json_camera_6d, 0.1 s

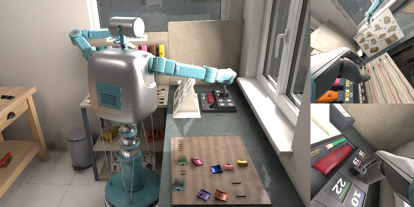R 519 -72 1932, 7 89 44, 8 -45 89, 7, tips 15 36 124, 22 58 125, 4 58 126. L -180 -346 1941, 5 90 44, -99 11 -10, 30, tips 15 -24 125, 21 -69 125, 4 -69 125. Base. Camera 878, -5 -90 -44
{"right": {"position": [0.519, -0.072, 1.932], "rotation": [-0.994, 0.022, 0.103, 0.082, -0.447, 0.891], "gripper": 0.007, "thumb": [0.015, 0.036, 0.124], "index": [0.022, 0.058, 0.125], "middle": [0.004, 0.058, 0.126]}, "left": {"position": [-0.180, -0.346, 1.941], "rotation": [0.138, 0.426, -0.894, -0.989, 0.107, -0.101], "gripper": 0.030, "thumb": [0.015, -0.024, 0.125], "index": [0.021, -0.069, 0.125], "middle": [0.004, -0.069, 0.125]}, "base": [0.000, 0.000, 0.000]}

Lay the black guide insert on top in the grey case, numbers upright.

{"right": {"position": [0.518, -0.072, 1.932], "rotation": [-0.994, 0.023, 0.103, 0.082, -0.447, 0.891], "gripper": 0.008, "thumb": [0.015, 0.034, 0.124], "index": [0.022, 0.059, 0.125], "middle": [0.004, 0.059, 0.125]}, "left": {"position": [-0.180, -0.346, 1.941], "rotation": [0.138, 0.426, -0.894, -0.989, 0.107, -0.101], "gripper": 0.030, "thumb": [0.015, -0.024, 0.125], "index": [0.021, -0.069, 0.125], "middle": [0.004, -0.069, 0.125]}, "base": [0.000, 0.000, 0.000]}
